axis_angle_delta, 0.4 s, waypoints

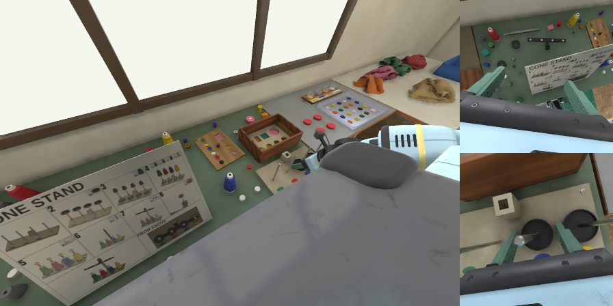R 336 -501 830, 50 -1 -87, -1 -100 1, 67. L 416 343 1226, 46 -22 -86, -43 -90 0, 110. Base. Head -30 50. Camera 151 -39 1365, 56 -32 -77, -50 -87 0

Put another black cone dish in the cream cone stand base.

right position: 0.0 0.0 5.0; rotation: -0.26 0.35 0.90 0.6
left position: 3.6 0.2 -4.0; rotation: -0.76 -0.15 -0.64 0.7; gripper: 7.8
base: 0.0 0.0 0.0
